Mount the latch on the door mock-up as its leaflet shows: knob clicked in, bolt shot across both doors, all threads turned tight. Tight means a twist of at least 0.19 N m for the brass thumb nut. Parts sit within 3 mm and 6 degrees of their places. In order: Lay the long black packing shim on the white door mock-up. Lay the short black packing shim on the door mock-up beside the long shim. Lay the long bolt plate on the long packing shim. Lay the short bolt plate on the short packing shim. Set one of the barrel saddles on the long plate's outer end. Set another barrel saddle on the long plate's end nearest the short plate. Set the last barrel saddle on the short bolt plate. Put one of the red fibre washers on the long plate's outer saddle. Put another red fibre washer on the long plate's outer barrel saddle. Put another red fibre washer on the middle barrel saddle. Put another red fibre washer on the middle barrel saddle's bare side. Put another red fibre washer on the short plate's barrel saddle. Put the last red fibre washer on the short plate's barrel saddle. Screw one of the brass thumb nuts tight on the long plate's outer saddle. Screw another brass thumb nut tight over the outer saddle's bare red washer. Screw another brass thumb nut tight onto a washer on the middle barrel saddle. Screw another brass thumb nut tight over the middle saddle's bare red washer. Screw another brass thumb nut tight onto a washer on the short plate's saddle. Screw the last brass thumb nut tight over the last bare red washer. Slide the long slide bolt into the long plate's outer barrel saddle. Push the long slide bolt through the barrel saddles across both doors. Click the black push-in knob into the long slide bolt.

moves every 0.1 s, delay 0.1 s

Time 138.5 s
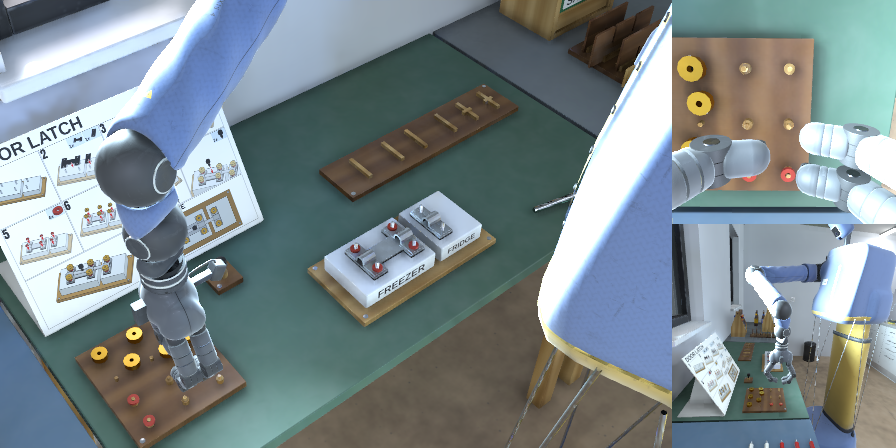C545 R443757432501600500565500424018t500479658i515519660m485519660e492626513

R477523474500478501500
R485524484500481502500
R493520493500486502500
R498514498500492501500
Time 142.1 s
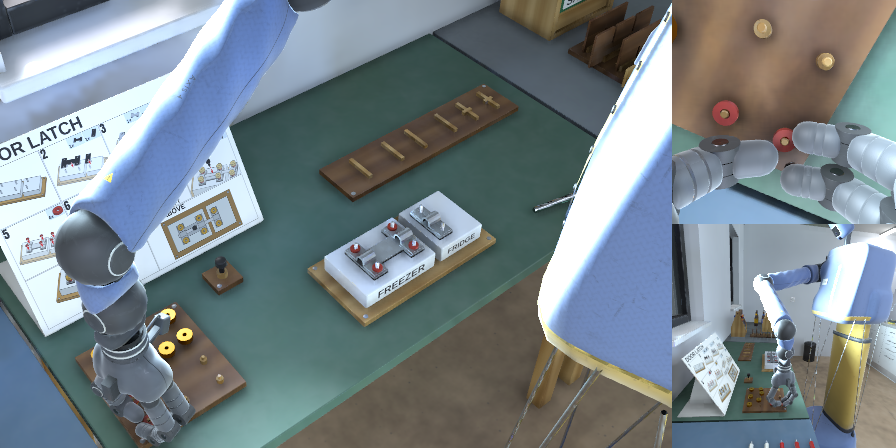C545 R434774423500600500588500452004t500485659i515515661m485508659e490637500

Ri500493496
hold
hold
R501492499
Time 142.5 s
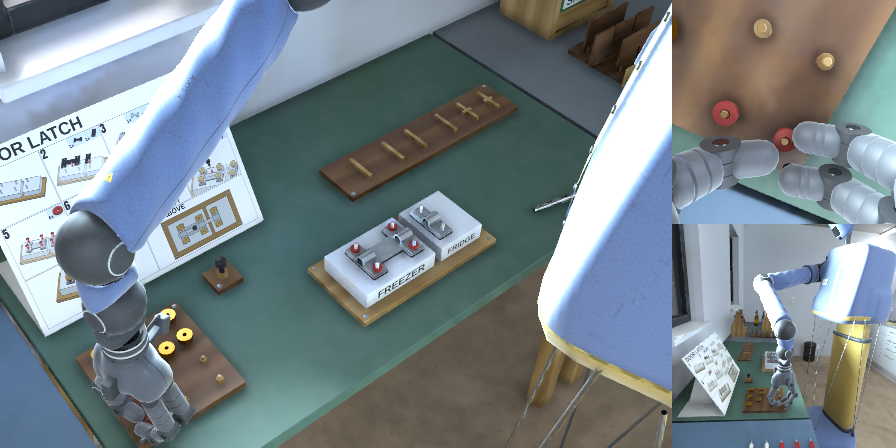C545 R434774423500600500588500452004t500485659i515515661m485507658e490637500

R502482500
R507470505500499500500
R515463511500496500500
R527465520500493500500
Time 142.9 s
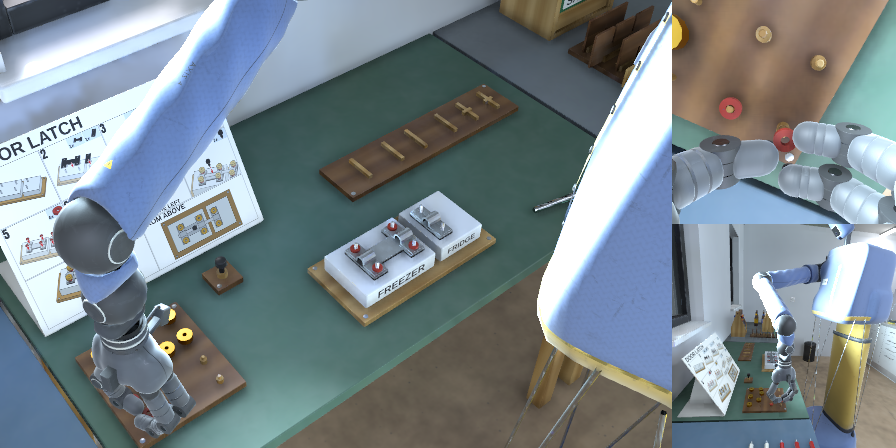C545 R435765425499600500588501453004t500485659i515515661m485507658e490630506

R538473529500490499500
R544483533500488499500
R546489535500487499500e517483546
R546494535500487499500e518486543
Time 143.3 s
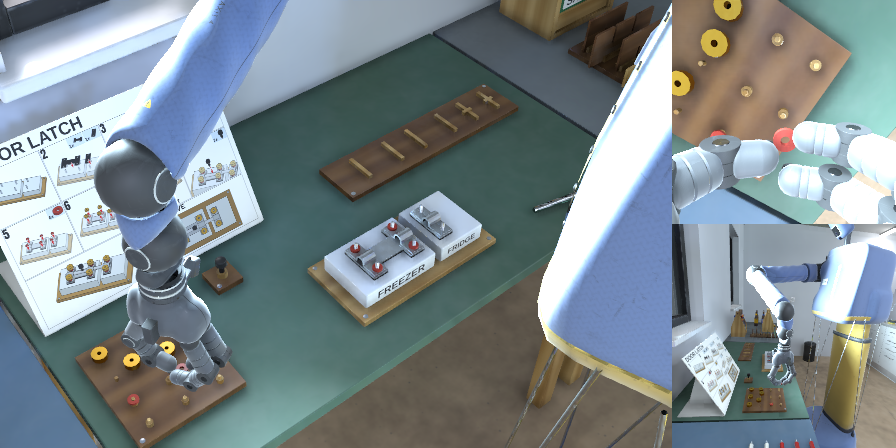C545 R451755436499600500594501467004t500485659i515515661m485507658e496622525

R546497535500487499500e520489542
R546500534500487499500
R546500534500486499500
R546499534500486499500
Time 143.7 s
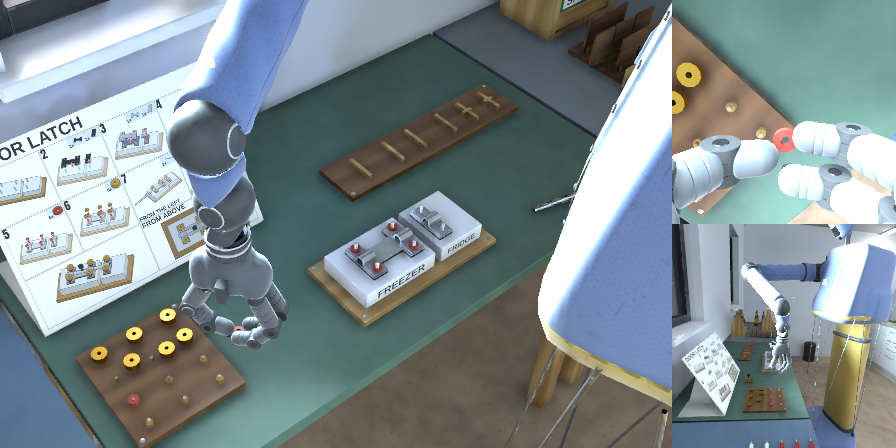C545 R470755452499600500599501486004t500485659i515515661m485507658e505617543

R547499534501487499500e525492538
R546500534501488499500e525491535
R546500534501487499500e528492537
R545499534500487499500e531492537
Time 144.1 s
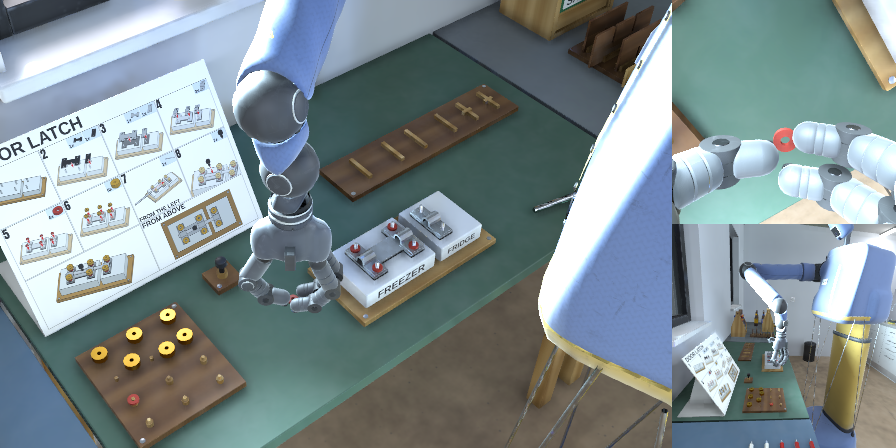C545 R490755467499600500600501505004t500485659i515515661m485507658e516614558

R546500534500487499500
R546500534500487499500
R545499534500487499500
R545499534501487500500e539494534
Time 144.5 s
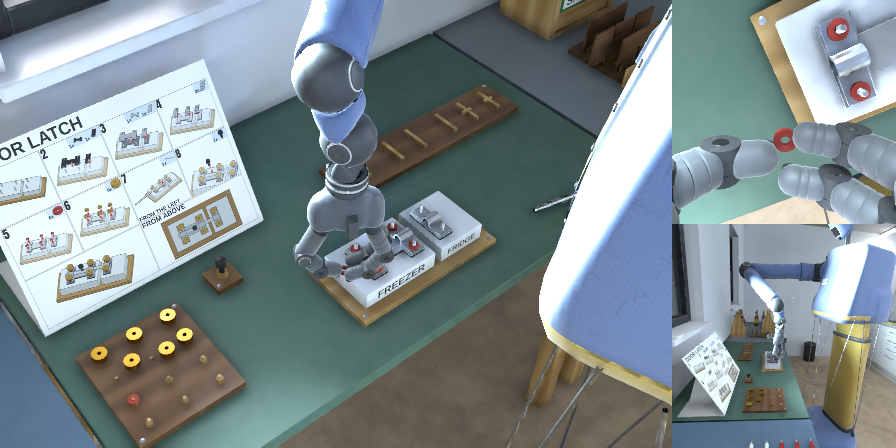C545 R509755481499600499597501524004t500485659i515515661m485507658e531612573

R546499534501487500500e541492533
R546500534501487499500
R545501534500487499500
R544502533500487499500
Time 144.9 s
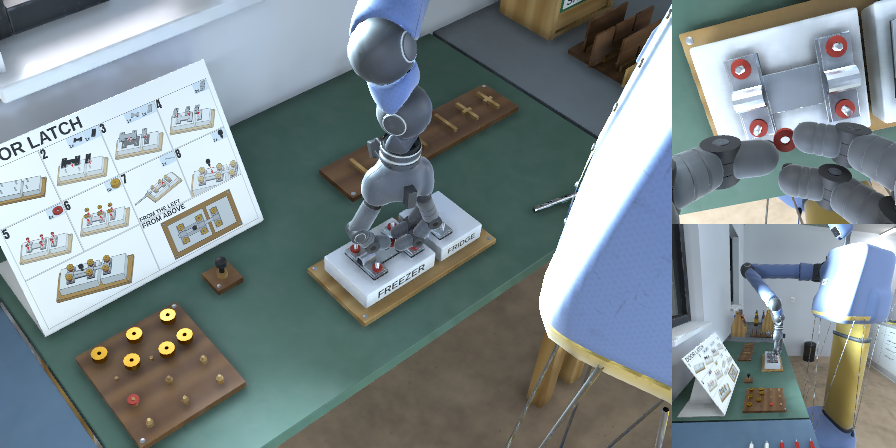C545 R529755496500600500591500542004t500485659i515515661m485507658e550610587

R541503530500488500500
R534505525501488500500e557513527
R527508519501490499500e557525523
R518510512501493499500e545526516
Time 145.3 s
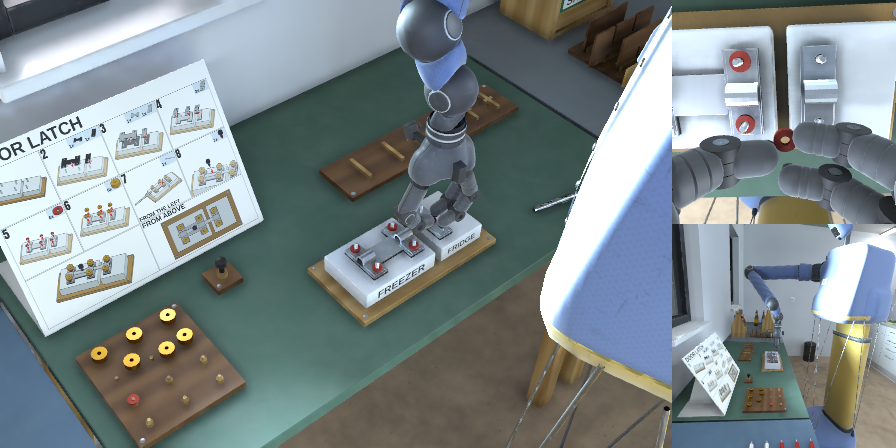C545 R544757509500600500581501558004t500485659i515515661m485507658e573615598

R509509506501496500500e528519508
R502506501501498500500e514511505
Re507504503
R500499498
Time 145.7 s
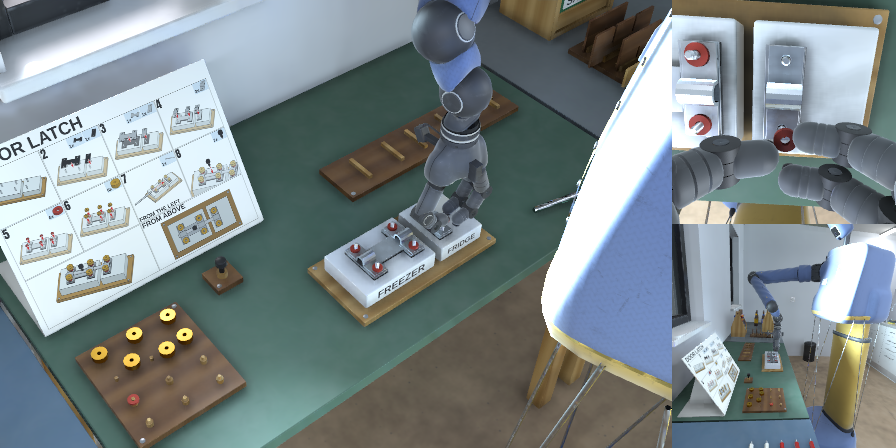C545 R548761512500600500578500563004t500485659i515515661m485507658e579621600

hold
hold
Re510505503
R500500498t500504498i500492495
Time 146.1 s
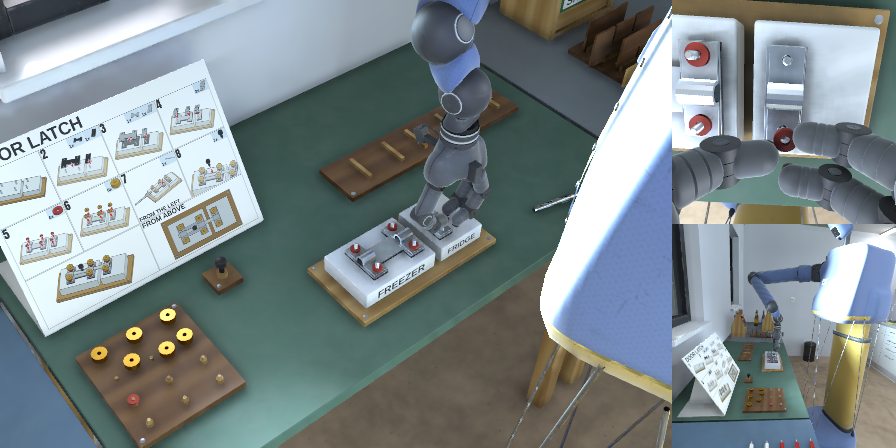C545 R548760511500600500578500562004t500485659i515515661m485507658e580621600

R500501498e513510504
R499502498e514511504
R500503499e513509504
R500503499e508505503
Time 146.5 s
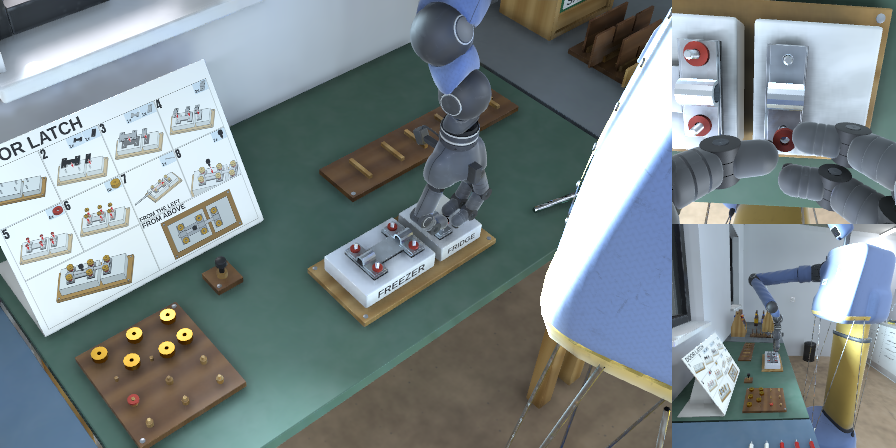C545 R548761511500600500578500562004t500484659i515515661m485507658e583625600

R501504499e506504502
R501504498e505503502
R500504498e505503502
R500504499e505502502
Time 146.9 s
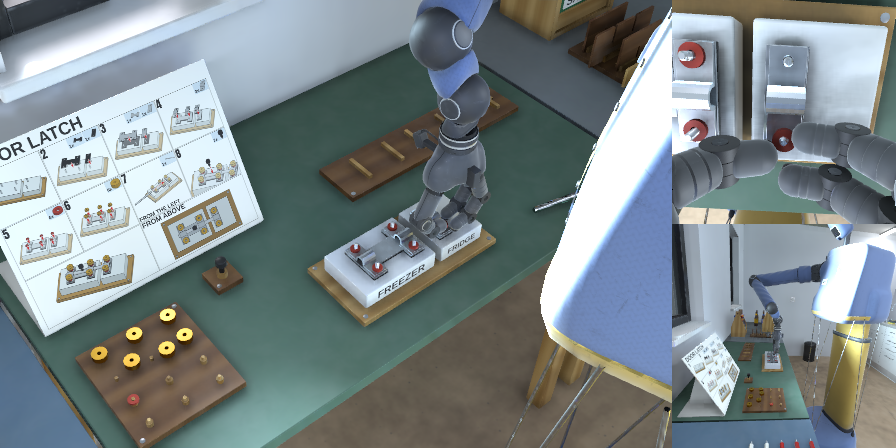C545 R548764511500600500578500562004t500484660i515514660m485507658e583627600

hold
hold
hold
hold
R500499498
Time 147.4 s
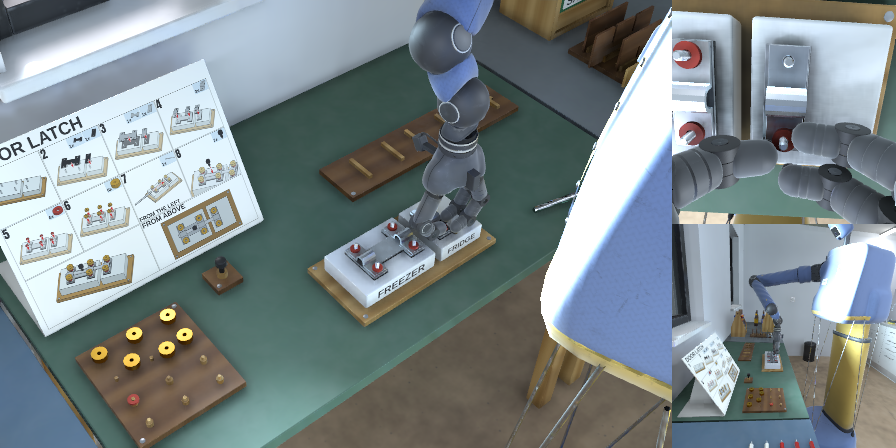C545 R548765511500600500578500562004t500484660i515514660m485507658e583627600

hold
R500499498
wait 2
Rt500503499i500497499
Rt500501500i500499500
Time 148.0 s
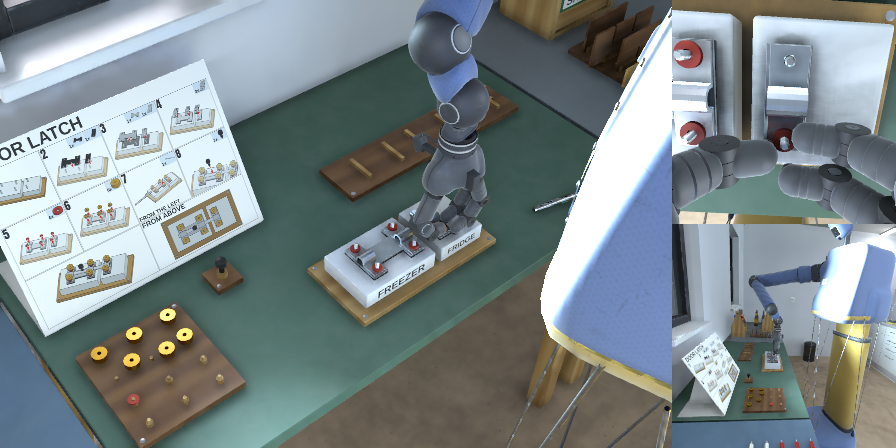C545 R548765511500600500578500562004t500484660i515514660m485507658e582627600

Rt500498500i500502500m500502500
Rt500497500i500503500m500503500
Rt500495500i500504500m500505500
Rt500498499i500502500m500507501
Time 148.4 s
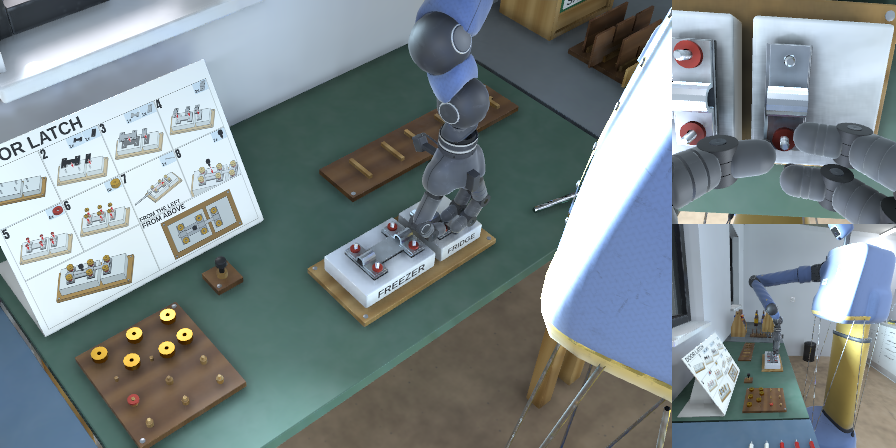C545 R548765511500600500578500562009t500481660i515517661m485510658e582627600

Rm500507501
Rt500501499
Rm500503501
hold
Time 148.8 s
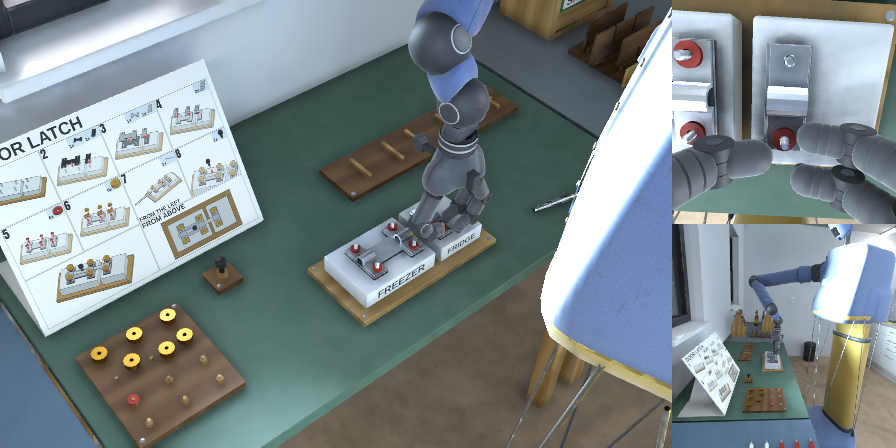C545 R548765511500600500578500562013t500481659i515518661m485517660e582627600

R500498498
hold
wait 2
R501491499t500498500i500502499m500503500
R499482498
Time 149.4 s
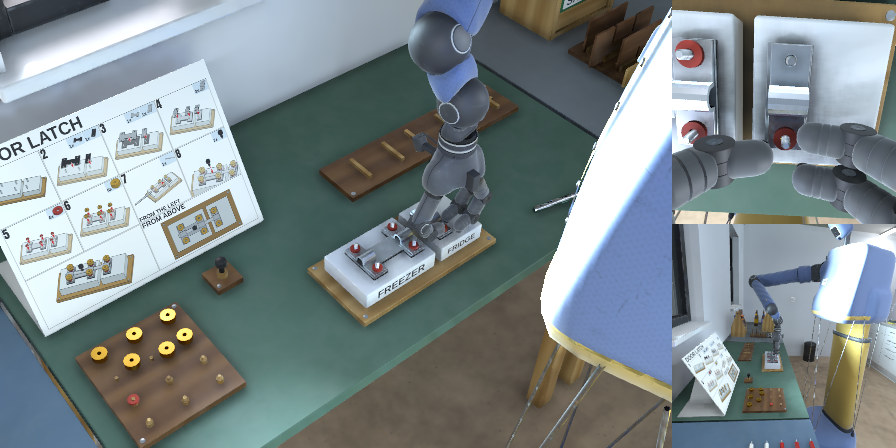C545 R548764511500600500578500562014t500481659i515518661m485517660e582627600

R487478490500503500500i500502500
R474479481500507500500
R461484474500513500500e454492484
R454491470500520500500e448496479
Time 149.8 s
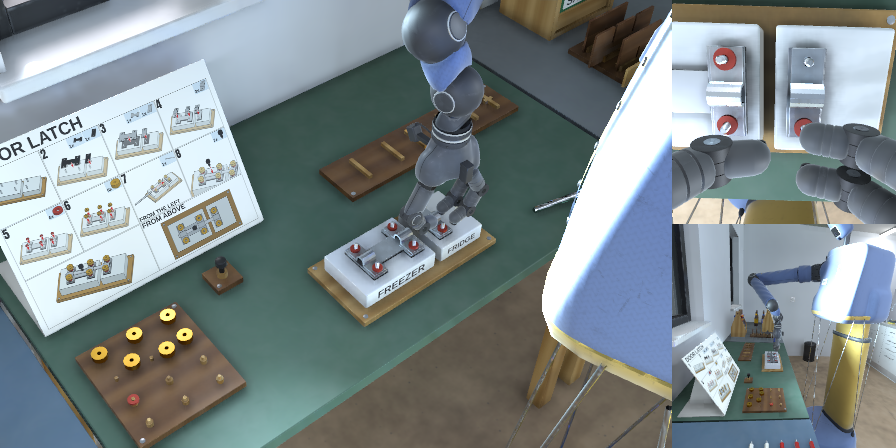C545 R541756506500600500582500557018t500479659i515520660m485520660e570623596

R451495467500525500500
R452497467500527500500
R453497468500528500500
R452498468500529500500e459506473
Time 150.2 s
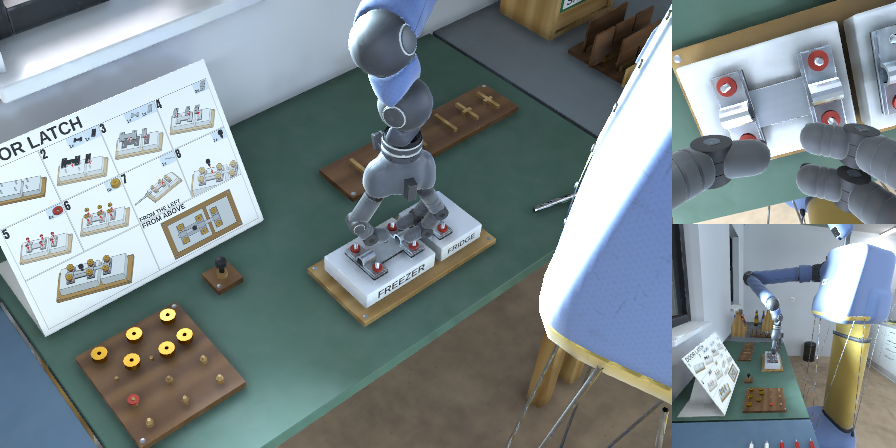C545 R520755493500600500597500523018t500479659i515520660m485520660e548624584

R452499467500529500500e461505473
R452499467500529500500
R452498467500528501500
R452498468500528501500
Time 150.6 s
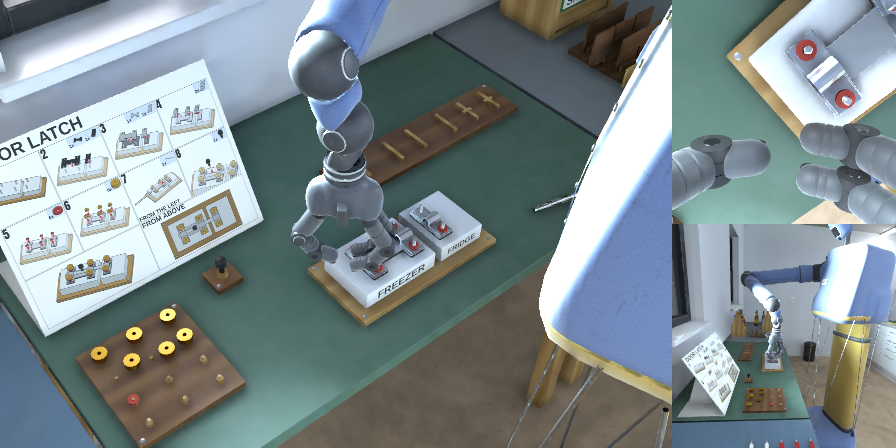C545 R499754480501600500598499481018t500479659i515520660m485520660e531627571

R452499469500529501500
R452499468500529501500e470505468
R452499467500528500500e464491462
R452498468500528500500e465490460
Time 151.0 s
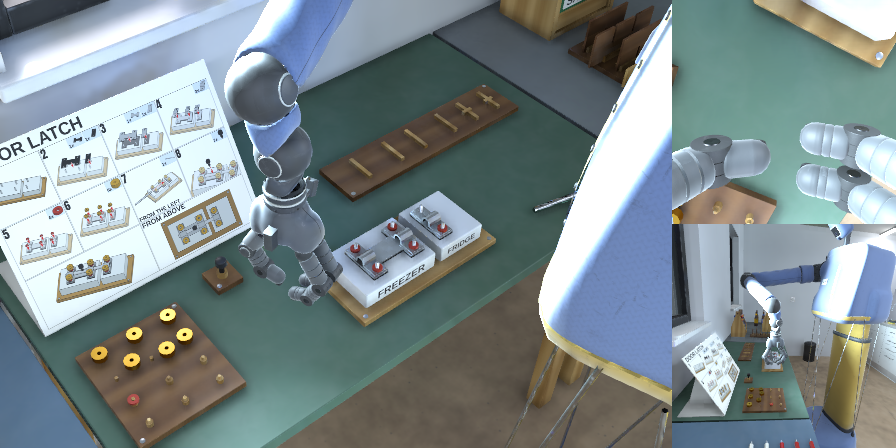C545 R479754467500600500582499442018t500479659i515520660m485520660e516628556

R452499468500528501500
R452499468500529501500
R452499469500529501500
R453500468500528501500e477509459
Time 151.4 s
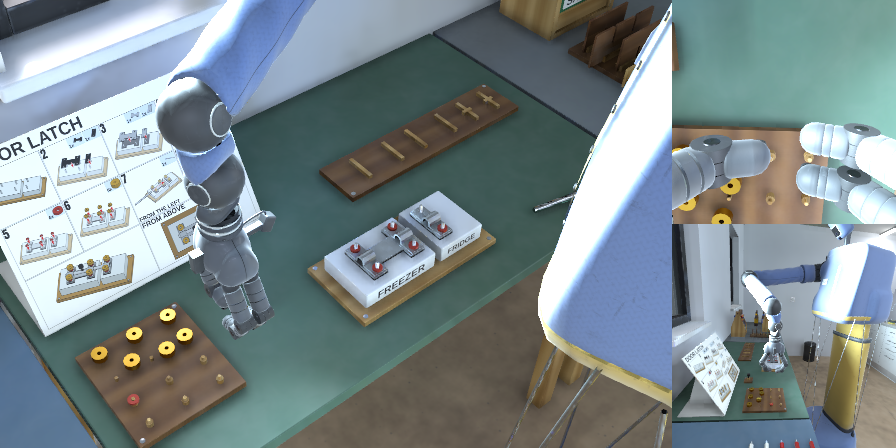C545 R458754454501600500551499414018t500479659i515520660m485520660e505631539

R453503468500528501500e474497454
R452506468501528501500e476499452
R455512471501528501500e482511454
R462518474500528501500
